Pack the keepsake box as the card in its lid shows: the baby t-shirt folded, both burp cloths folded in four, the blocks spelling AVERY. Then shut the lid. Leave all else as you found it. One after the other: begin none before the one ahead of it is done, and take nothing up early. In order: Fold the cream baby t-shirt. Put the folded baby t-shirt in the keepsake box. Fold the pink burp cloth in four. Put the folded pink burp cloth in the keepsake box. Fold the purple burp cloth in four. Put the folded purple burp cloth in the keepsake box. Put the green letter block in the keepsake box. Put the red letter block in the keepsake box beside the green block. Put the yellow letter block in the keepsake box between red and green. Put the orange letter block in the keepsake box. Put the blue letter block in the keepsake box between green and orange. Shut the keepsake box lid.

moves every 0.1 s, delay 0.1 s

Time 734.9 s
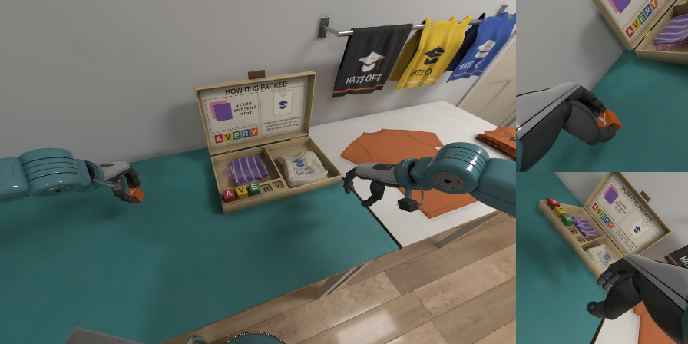C547 R569607331500600501451499587037t515521624i521573625m504573625e627550255 L414609334500600500516500401027t515474624i521432625m504431625e368537258 E510547

L545496507500498500500
L546497507500498500500
L546497507500498500500e535540534
L545497507500498500500e537529535
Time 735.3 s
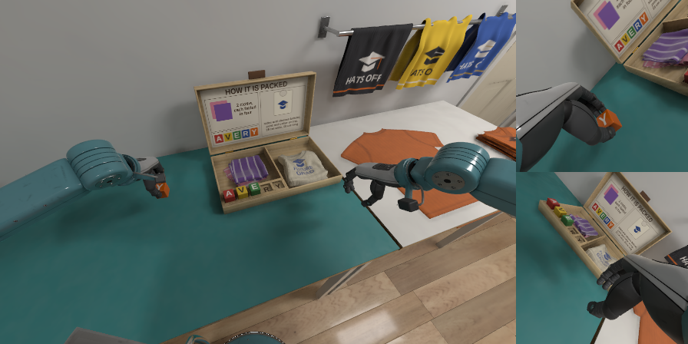C547 R569607331500600501451499587037t515521624i521573625m504573625e627550255 L433607338500600500519500402027t515474624i521432625m504431625e378570267 E510547

L545497507500498500500e539524533
L545498507500497500500
L544498507
L543499507500498500500
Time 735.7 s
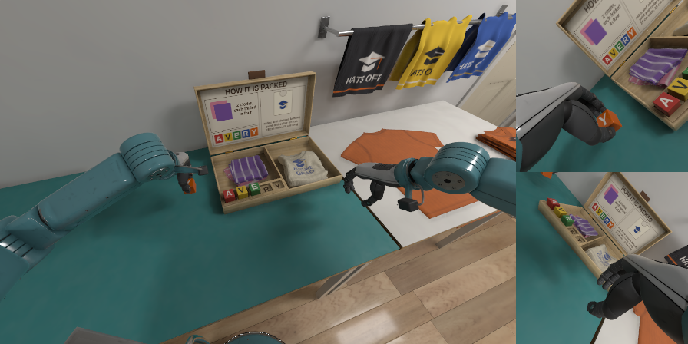C547 R569607331500600501451499587037t515521624i521573625m504573625e627550255 L452606341500600500523500403027t515474624i521432625m504431625e395581282 E510547

L542500507500497500500
L542500507
L541501507500498500500
L541501507500498499500
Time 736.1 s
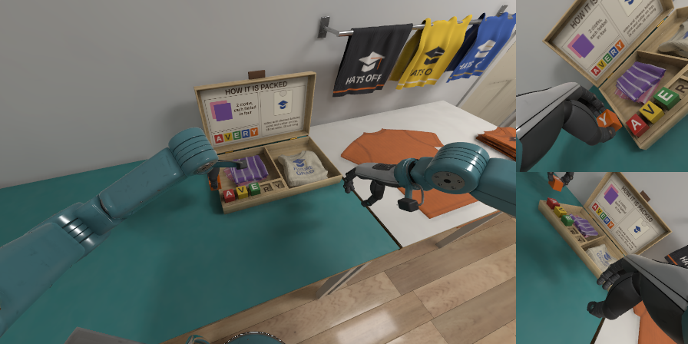C547 R569607331500600501451499587037t515521624i521573625m504573625e627550255 L471606344500600499526499403027t515474624i521432625m504431625e413586292 E510547

L541501507501498499500e538498514
L541501508501498500500
L541501508500498500500
L541502508500497500500e538492510
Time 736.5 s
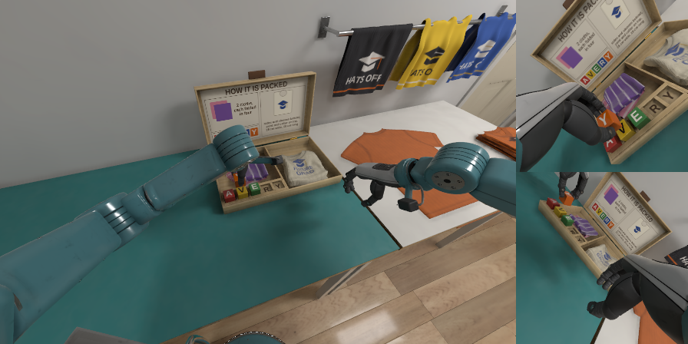C547 R569607331500600501451499587037t515521624i521573625m504573625e627550255 L488606347500600500529500404027t515474624i521432625m504431625e430585298 E510547

L540503508e534486512
L539503511501499499500e533485509
L537504513e534488505
L534508512
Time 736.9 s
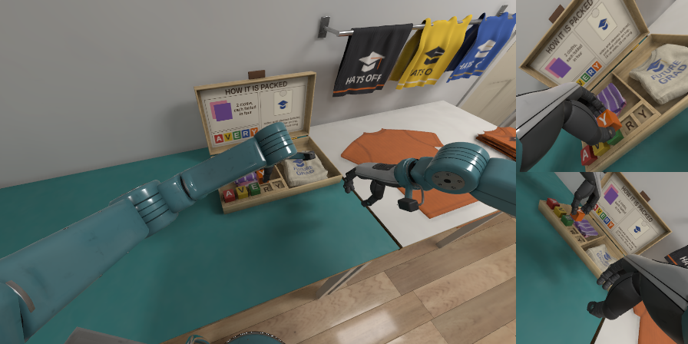C547 R569607331500600501451499587037t515521624i521573625m504573625e627550255 L506608352500600500532500405027t515474624i521432625m504431625e446580302 E510547

L529513511
L520521509
L512526506
L505518502
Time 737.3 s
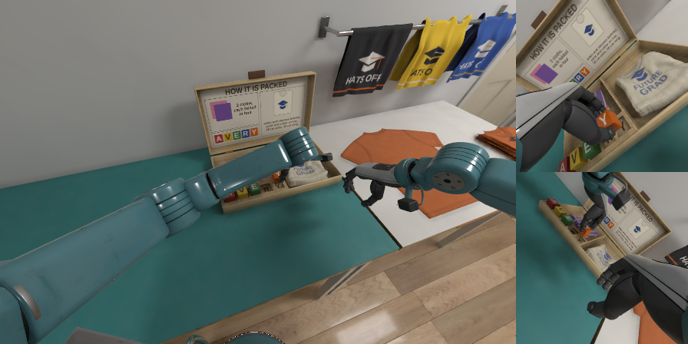C547 R569607331500600501451499587037t515521624i521573625m504573625e627550255 L516615356500600500532500405027t515474624i521432625m504431625e458578302 E510547

hold
L500501500
hold
hold
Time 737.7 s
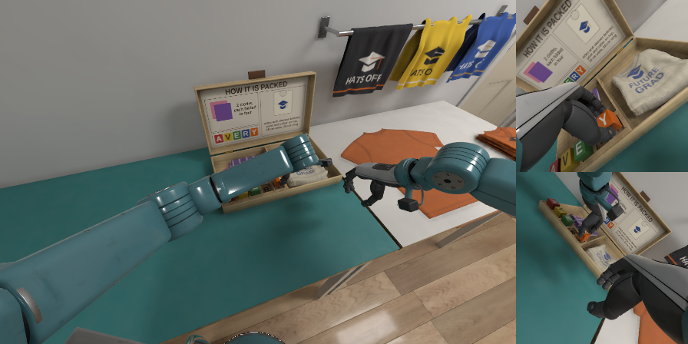C547 R569607331500600501451499587037t515521624i521573625m504573625e627550255 L517618357500600500532500405027t515474624i521432625m504431625e460579301 E510547

L499500499500499500500
L499501498500498500500
L500502499
L500502500
L500502500
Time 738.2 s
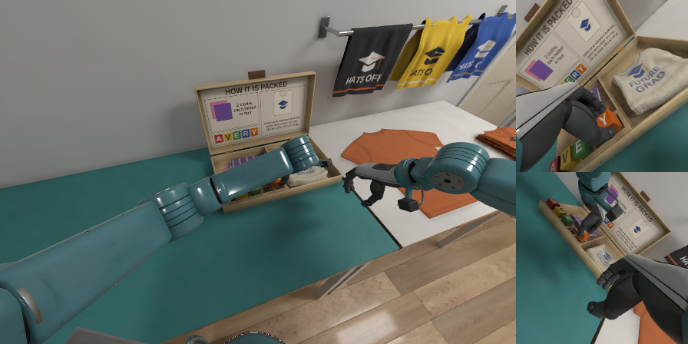C547 R569607331500600501451499587037t515521624i521573625m504573625e627550255 L517618356501600500534500406027t515474624i521432625m504431625e460580301 E510547

L500502500
L500502500
L500502500
L500503500
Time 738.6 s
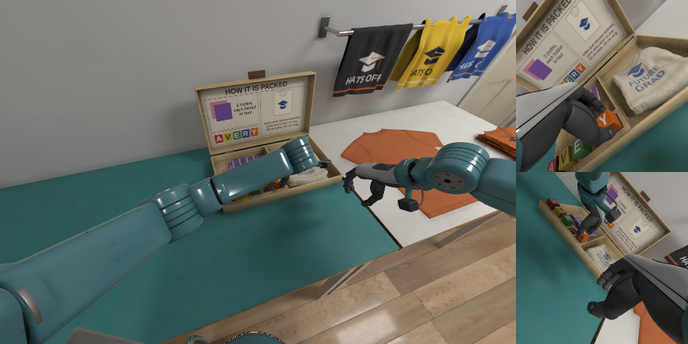C547 R569607331500600501451499587037t515521624i521573625m504573625e627550255 L517619356501600500534500406027t515474624i521432625m504431625e460580300 E510547

L500503500
L500502500
L500502500
L500502500
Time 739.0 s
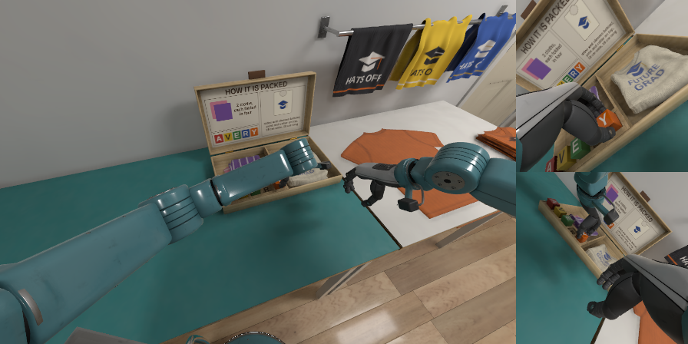C547 R569607331500600501451499587037t515521624i521573625m504573625e627550255 L517620356500600500534500406027t515474624i521432625m504431625e460580300 E510547

L500502500
hold
hold
hold
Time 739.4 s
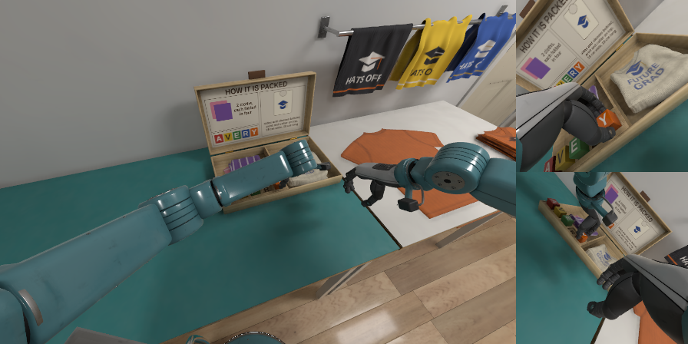C547 R569607331500600501451499587037t515521624i521573625m504573625e627550255 L517621356500600500534500406027t515474624i521432625m504431626e460581300 E510547

Lt500492498i500505499m500503499
Lt500499500i500501500m500501500
Lt500501500i500499500m500499500
Lt500501500i500498500m500498500
Lt500502500i500498500m500497500
Lt500502500i500497500m500497500
Lt500503500i500497500m500497500
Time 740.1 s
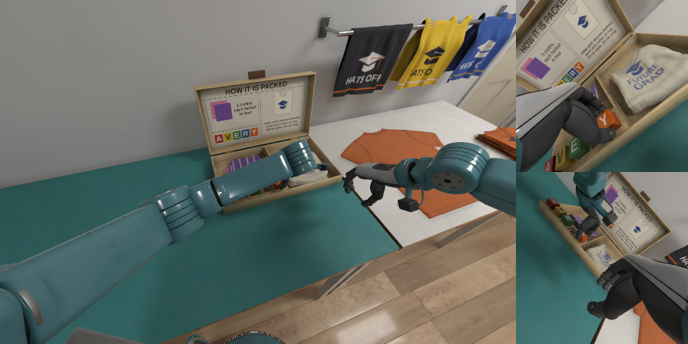C547 R569607331500600501451499587037t515521624i521573625m504573625e627550255 L517621356500600500534500406032t515476624i521430625m504429626e460581300 E510547

Li500498500
Lt500502500i500499500
hold
L500497500t500502500i500499500
L500492500
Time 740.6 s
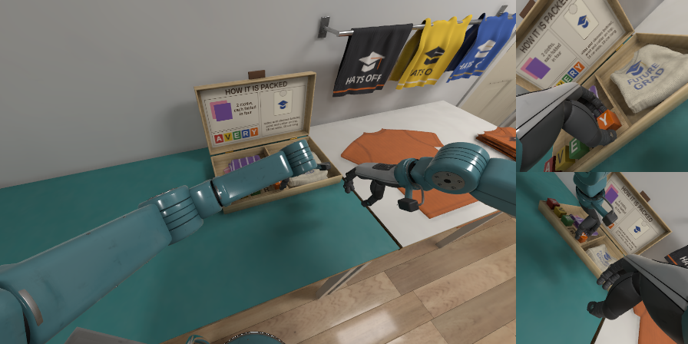C547 R569607331500600501451499587037t515521624i521573625m504573625e627550255 L517621356500600500534500406038t515479624i521427625m504426626e460581300 E510547

L500481500
L500468500
L500470500e501486509
L500485500
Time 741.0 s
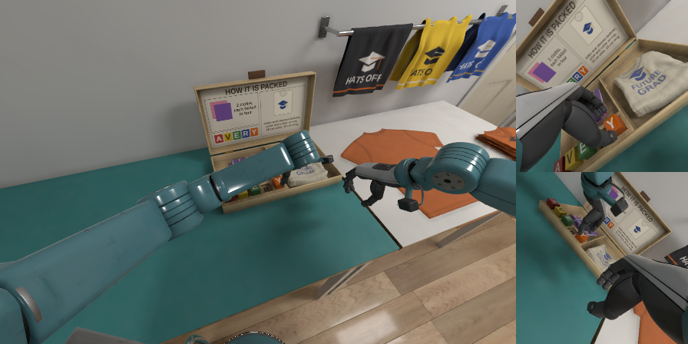C547 R569607331500600501451499587037t515521624i521573625m504573625e627550255 L517613356501600500534500406039t515480624i521426625m504426626e460578301 E510547

L500497500
hold
hold
L482497495t500502500i500497500m500498499
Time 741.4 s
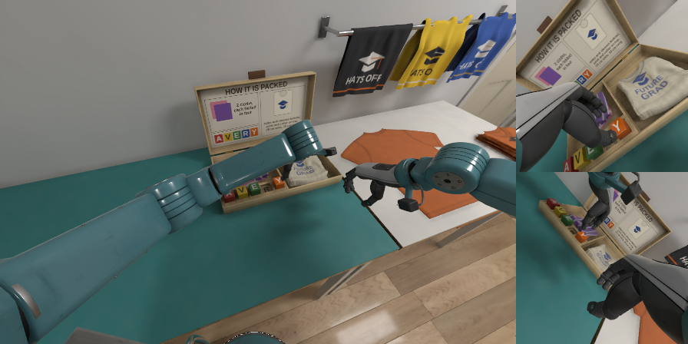C547 R569607331500600501451499587037t515521624i521573625m504573625e627550255 L517609356500600500534500406039t515481624i521426625m504426626e460576303 E510547

L463495489499500501500
L454495487i500498500m500498500
L455495488t500502500i500498500m500497500e452502503
L454496489500501500500t501503500i500498500e450498502
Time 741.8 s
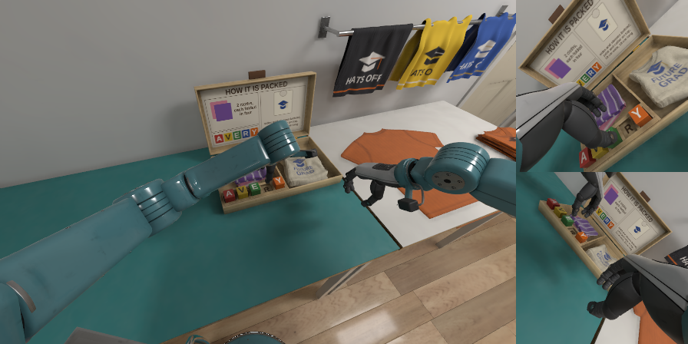C547 R569607331500600501451499587037t515521624i521573625m504573625e627550255 L503607352500600500533500406043t515482624i521424625m504424625e448580303 E510547

L452497490e452501496
L451499490e454504490
L451499491e455502488
L451499491e455499486
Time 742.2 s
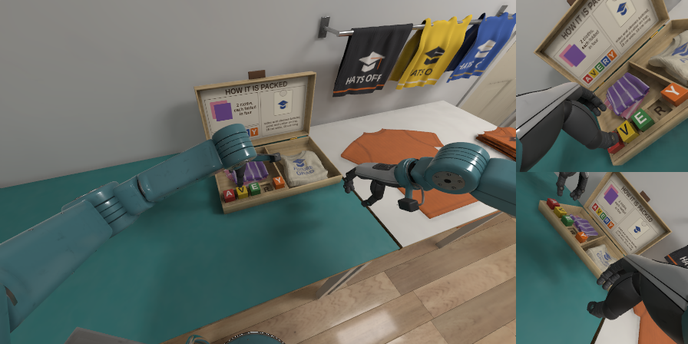C547 R569607331500600501451499587037t515521624i521573625m504573625e627550255 L482606347500600500532500405048t515485624i521422625m504422625e427580301 E510547

L451500491e455497483
L452500492e456494480
L453500492
L453500492499499501500
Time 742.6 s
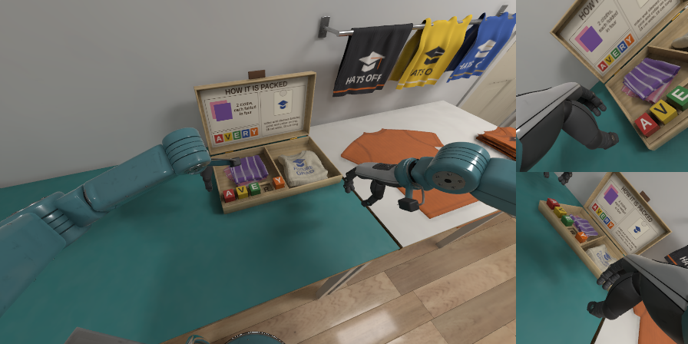C547 R569607331500600501451499587037t515521624i521573625m504573625e627550255 L461606344500600500533500405048t515485624i521422625m504422625e407579293 E510547

L454502492499498501500
L455502492500498500500
L455502492500498500500
L456502492500498500500
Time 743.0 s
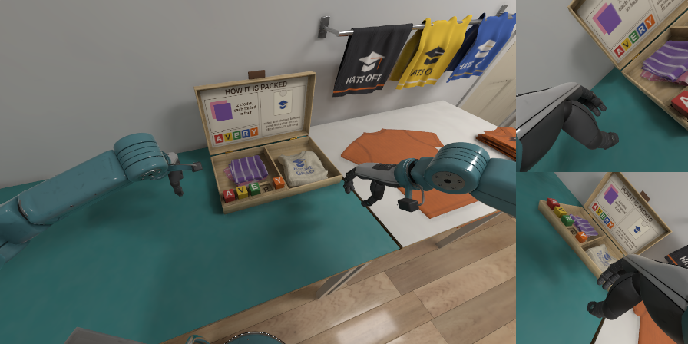C547 R569607331500600501451499587037t515521624i521573625m504573625e627550255 L441606340500600500535500406048t515485624i521422625m504422625e390574282 E510547

L456503492e466467470
L456503492500498500500e469461470
L456502493
L456502492500498500500
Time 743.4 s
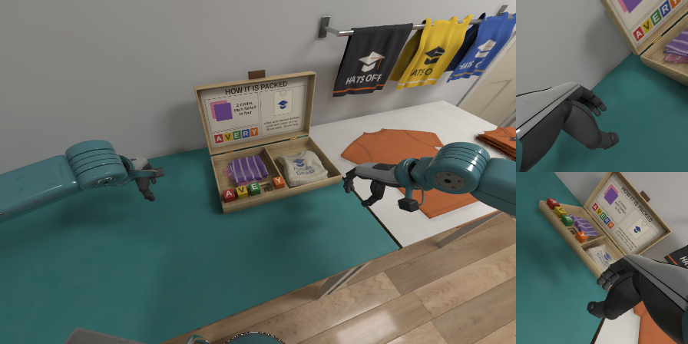C547 R569607331500600501451499587037t515521624i521573625m504573625e627550255 L422607336500600500537500407048t515485624i521422625m504422625e375561269 E510547

L455503492
L455502492500498500500
L456502492
L456502491500498500500
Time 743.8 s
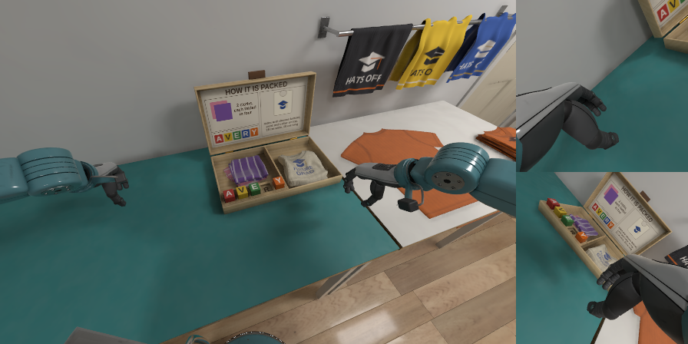C547 R569607331500600501451499587037t515521624i521573625m504573625e627550255 L403608333500600500539500408048t515485624i521422625m504422625e368539258 E510547

L455503490500498500500
L455503487500498500500
L456503484500498500500
L456502483500497500500
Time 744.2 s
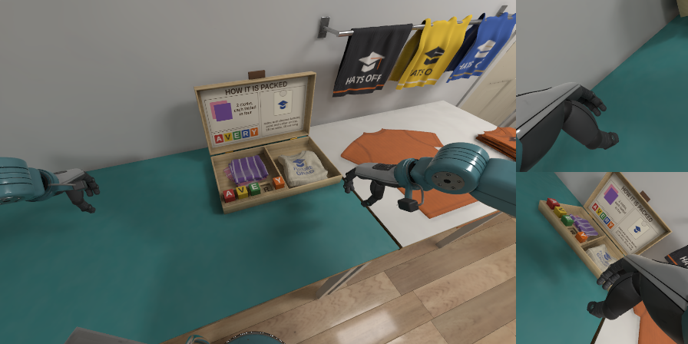C547 R569607331500600501451499587037t515521624i521573625m504573625e627550255 L384610327500600500542500409048t515485624i521422625m504422625e369521252 E510547

L456502482500497500500
L456503481500497500500
L456503481
L455503481500498501500
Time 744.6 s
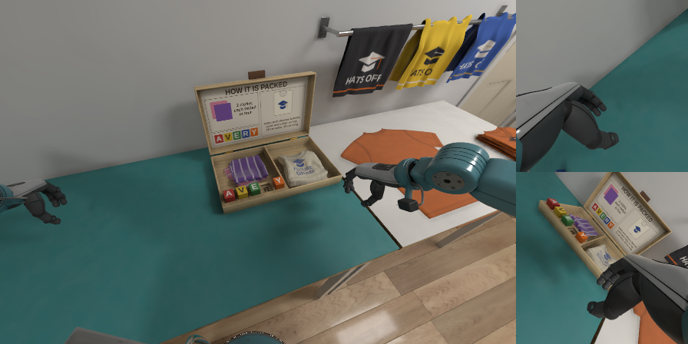C547 R569607331500600501451499587037t515521624i521573625m504573625e627550255 L365611319500600500546500411048t515485624i521422625m504422625e371512247 E510547

L455503481499497501500
L456503481499497500500
L456503481500497500500
L455503480500497500500
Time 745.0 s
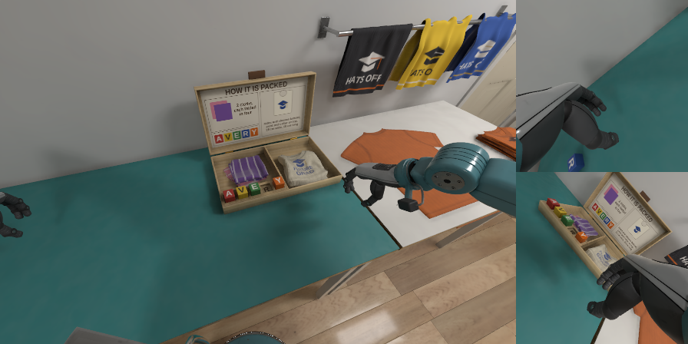C547 R569607331500600501451499587037t515521624i521573625m504573625e627550255 L345612311500600499549499413048t515485624i521422625m504422625e372510245 E510547

L456503480500497500500
L456503481500497501500
L456504482500497501500
L458506482500497500500
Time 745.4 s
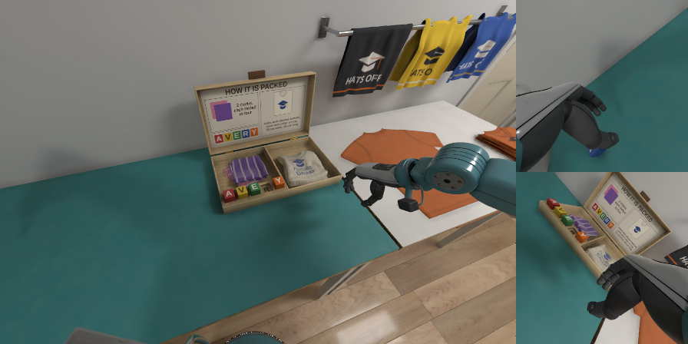C547 R569607331500600501451499587037t515521624i521573625m504573625e627550255 L326613302500600500552500415048t515485624i521422625m504422625e371512246 E510547

L462510483500497500500
L468516485
L475520487500498501500
L486514492
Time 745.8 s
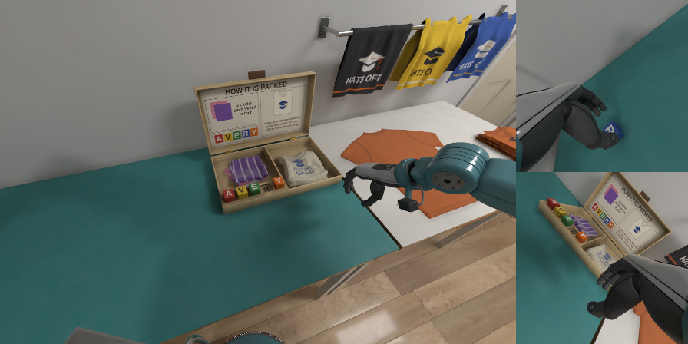C547 R569607331500600501451499587037t515521624i521573625m504573625e627550255 L311619295500600500555499417048t515485624i521422625m504422625e369521249 E510547

hold
hold
hold
L499505501t500498500i500502500m500502500
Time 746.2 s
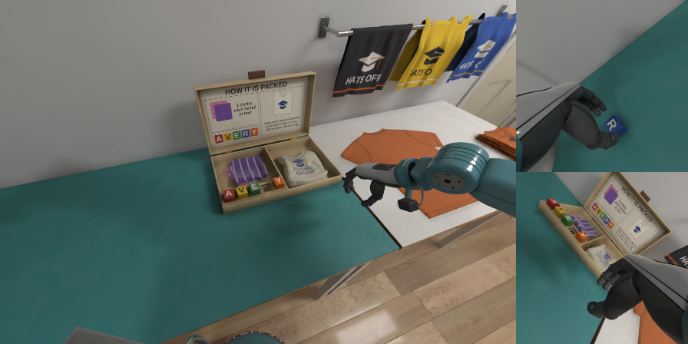C547 R569607331500600501451499587037t515521624i521573625m504573625e627550255 L309621294500600500556500417048t515485624i521422625m504422625e368525250 E510547

L498510500t500494500i500503500m500501500
L499512500t500498500i500502500m500502500
L499511500t500494500i500504500
L499512500t500501500i500499500
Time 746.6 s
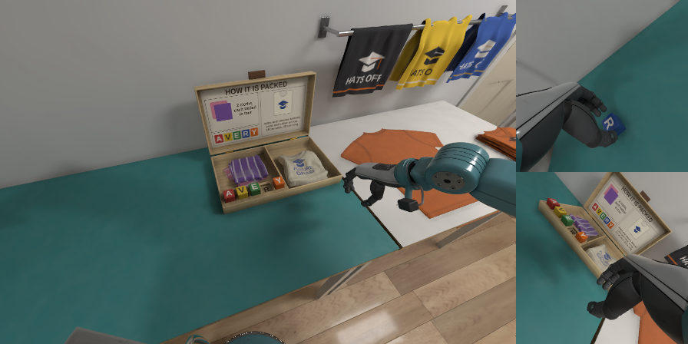C547 R569607331500600501451499587037t515521624i521573625m504573625e627550255 L308625294500600500556500417043t516481624i521424625m504424625e367528250 E510547

L500512500i500499500
L500507500
hold
L500500500
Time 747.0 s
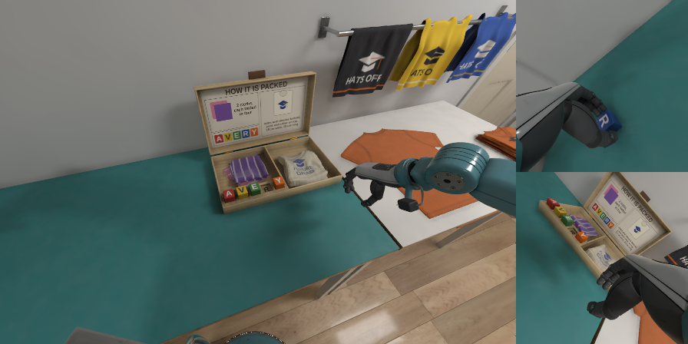C547 R569607331500600501451499587037t515521624i521573625m504573625e627550255 L308629294500600500556500417043t515482624i521424625m504424625e367532251 E510547

hold
Lt500497500i500503500m500502500
Lt500495500i500505500m500504500
Lm500504500
Lt500496500m500501500
Lt500499500m500501500
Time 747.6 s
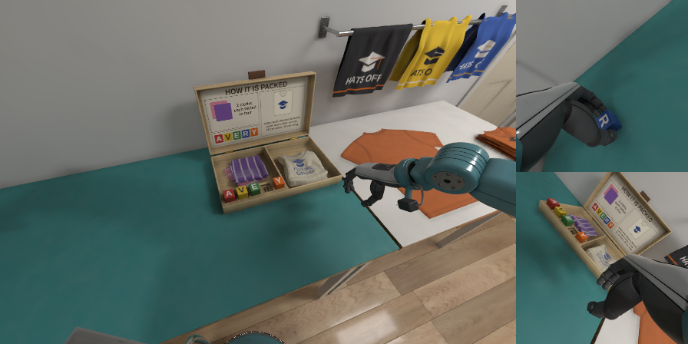C547 R569607331500600501451499587037t515521624i521573625m504573625e627550255 L308629294500600500556500417036t515478624i521428625m504427625e367532251 E510547

Lt500496499i500503499m500501500
Lt500490498i500507499m500504500
Lt500496500i500504500
Lt500503501i500498501m500504501
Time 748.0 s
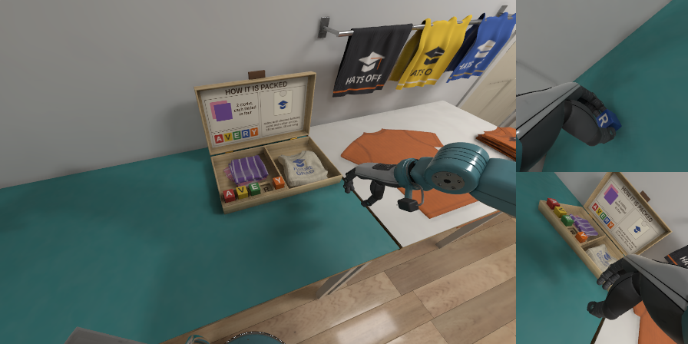C547 R569607331500600501451499587037t515521624i521573625m504573625e627550255 L308629294500600500556500417029t515474624i521431625m504430625e367532251 E510547

Lt500498500i500501500m500501500
Lt501489497i500506498m500502499
Lt501481495i500511497m501503498
Lm501504498
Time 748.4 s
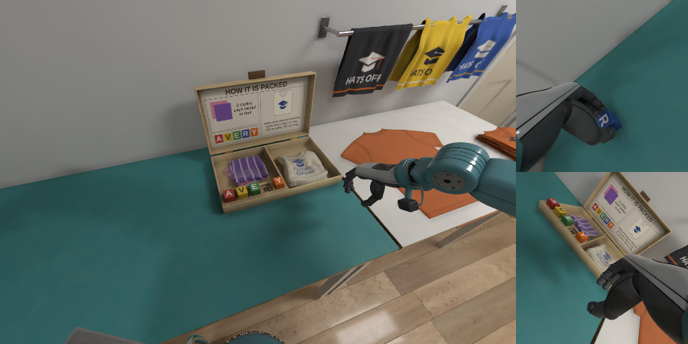C547 R569607331500600501451499587037t515521624i521573625m504573625e627550255 L308629294500600500556500417028t516474624i521431625m504430625e367532250 E510547

Lt501483495i499511497m500506498
hold
hold
hold
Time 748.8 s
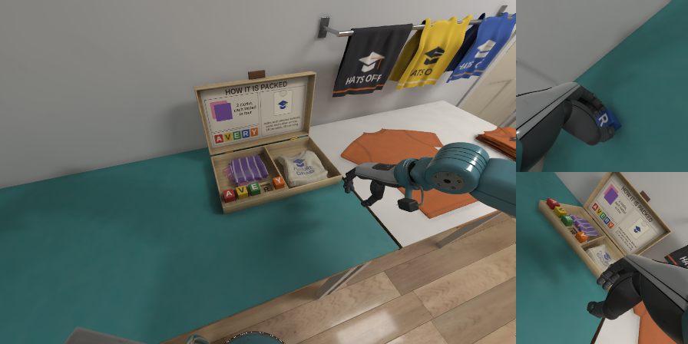C547 R569607331500600501451499587037t515521624i521573625m504573625e627550255 L308629294500600500556500417027t515473624i521431625m504430625e367532251 E510547

hold
L509489504500499499500
L518479508500498499500
L527479511501497500500
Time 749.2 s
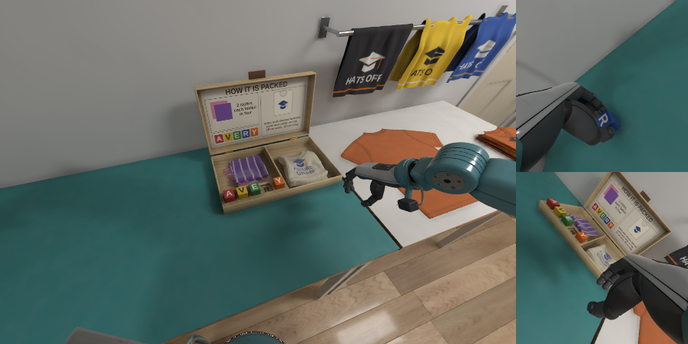C547 R569607331500600501451499587037t515521624i521573625m504573625e627550255 L311626295500600500557500418027t515473624i520431625m504431625e367530250 E510547

L533487513501497500500
L537495514500497499500
L540499515500497499500
L542500516500497500500
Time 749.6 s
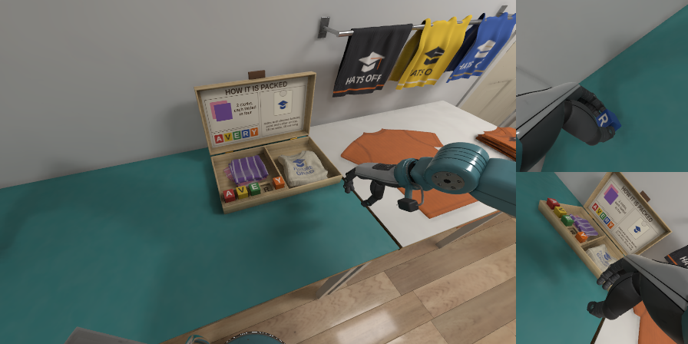C547 R569607331500600501451499587037t515521624i521573625m504573625e627550255 L325621301500600500561500421027t515473624i520431625m504431625e368520245 E510547

L541500516500498500500
L541500515500498499500
L541500515500497499500e499504501
L541500516500497500500
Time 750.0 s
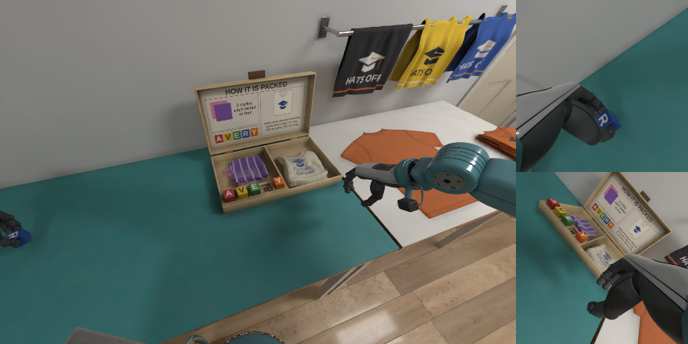C547 R569607331500600501451499587037t515521624i521573625m504573625e627550255 L343621308501600501564500423027t515473624i520431625m504431625e368522238 E510547

L540501516499497500500
L538503515500497500500
L535507513500497499500
L528512510500497499500
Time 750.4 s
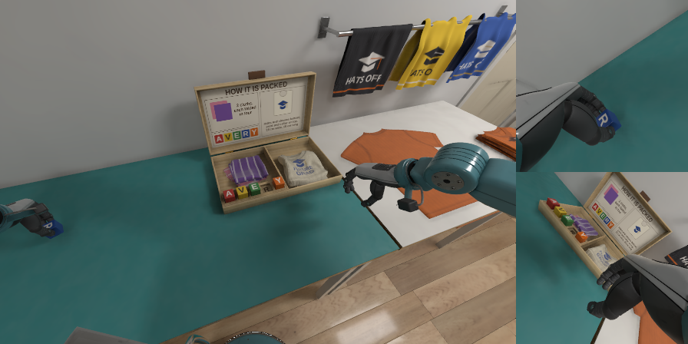C547 R569607331500600501451499587037t515521624i521573625m504573625e627550255 L359622314500600500567500426027t515473624i520431625m504431625e367525241 E510547

L521516508500498500500
L512512504
hold
L500500500
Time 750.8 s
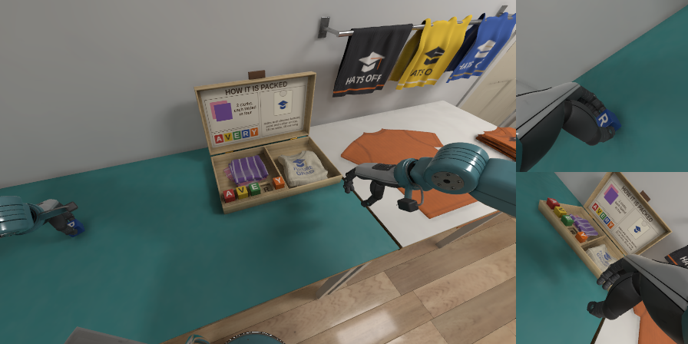C547 R569607331500600501451499587037t515521624i521573625m504573625e627550255 L367627317501600500569500428027t515473624i520431625m504431625e366531246 E510547

hold
hold
L500502500
L500504500
L500505500
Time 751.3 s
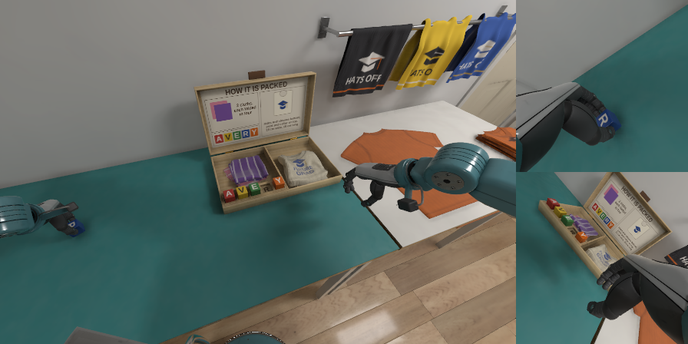C547 R569607331500600501451499587037t515521624i521573625m504573625e627550255 L367627317501600500569500428027t515473624i520431625m504431625e366532246 E510547

L500504499
L500503499500499500500
L500502500
hold
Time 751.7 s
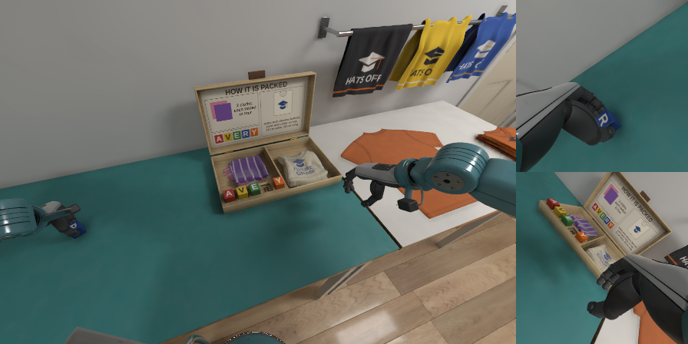C547 R569607331500600501451499587037t515521624i521573625m504573625e627550255 L367629317501600500570500428027t515473624i520431625m504431625e366532247 E510547

L500501500
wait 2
Lt501488497i500508499m501505499
Lt500496499i500503499m500502499
Lt500501500i500499500m500499500
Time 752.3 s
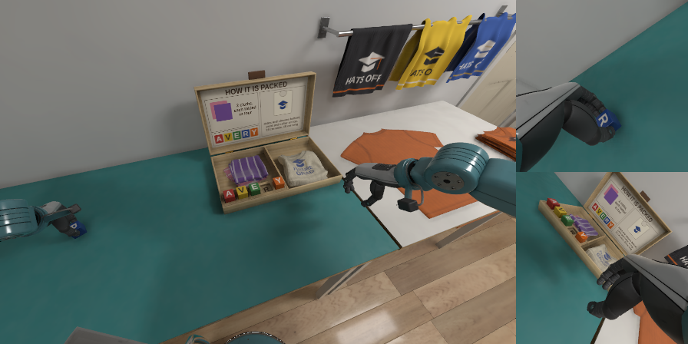C547 R569607331500600501451499587037t515521624i521573625m504573625e627550255 L367629317501600500570500428027t515473624i520431625m504431625e366533247 E510547

Lt500501500i500499500
Lt500501500i500498500m500498500
Lt500502500i500498500m500497500
Lt500506500i500494500m500494500
Lt500507500m500496500
Li500497500
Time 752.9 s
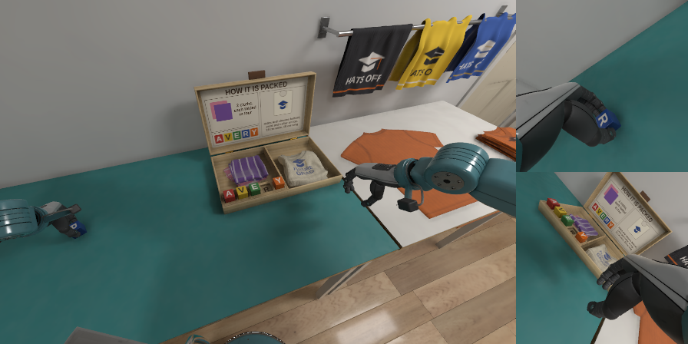C547 R569607331500600501451499587037t515521624i521573625m504573625e627550255 L367629317501600500570500428035t515477624i521428625m504427625e366533247 E510547

hold
L500499500t500503500i500498500m500498500
L500493500m501497500
L500488500
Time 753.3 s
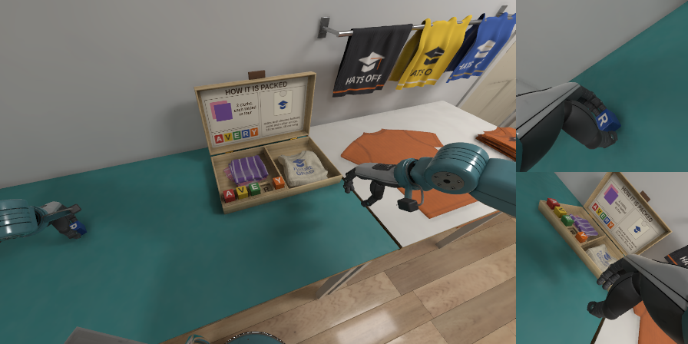C547 R569607331500600501451499587037t515521624i521573625m504573625e627550255 L367629317501600500570500428043t515482624i521424625m504424625e366533247 E510547

L500491500
hold
hold
hold
